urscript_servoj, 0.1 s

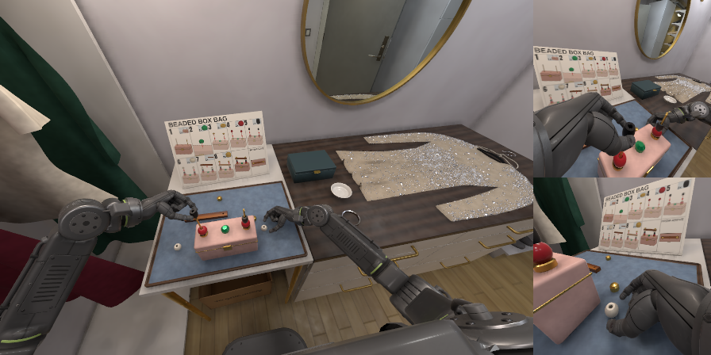R joints 11 32 -28 98 72 -46 14, 472 -81 872, -20 72 -67, 96 26 0, 24, tips 12 14 104, 13 64 105, 5 37 62, -8 34 55, -18 33 50. L joints 12 43 -7 125 79 -67 37, 435 136 1062, -20 -74 -64, -97 26 0, 8, tips 14 -24 104, 13 -51 105, 6 -38 52, -9 -36 47, -18 -35 42. Torso joints 791. Base. Camera 133 -14 1464, 70 -12 -71, -17 -98 0
servoj([0.1962, 0.5625, -0.4890, 1.7045, 1.2630, -0.8011, 0.2387]) # right
rq_move(181) # right
set_thumb([0.012, 0.014, 0.104]) # right
set_index([0.013, 0.064, 0.105]) # right
set_middle([0.005, 0.037, 0.062]) # right
set_ring([-0.008, 0.034, 0.055]) # right
set_little([-0.018, 0.033, 0.050]) # right
servoj([0.2045, 0.7535, -0.1200, 2.1743, 1.3817, -1.1696, 0.6441]) # left
rq_move(229) # left
set_thumb([0.014, -0.024, 0.104]) # left
set_index([0.013, -0.051, 0.105]) # left
set_middle([0.006, -0.038, 0.052]) # left
set_ring([-0.009, -0.036, 0.047]) # left
set_little([-0.018, -0.035, 0.042]) # left
set_torso([0.791])
set_base([0.000, 0.000, 0.0000])

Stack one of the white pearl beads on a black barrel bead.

servoj([0.1885, 0.5390, -0.5050, 1.6932, 1.2374, -0.7831, 0.2384]) # right
rq_move(190) # right
set_thumb([0.012, 0.017, 0.104]) # right
set_index([0.013, 0.061, 0.105]) # right
set_ring([-0.009, 0.034, 0.055]) # right
set_little([-0.018, 0.033, 0.049]) # right
servoj([0.1958, 0.7527, -0.1252, 2.1692, 1.3730, -1.1633, 0.6317]) # left
rq_move(255) # left
set_thumb([0.014, -0.035, 0.101]) # left
set_index([0.015, -0.040, 0.102]) # left
set_base([0.000, 0.000, -0.0002])
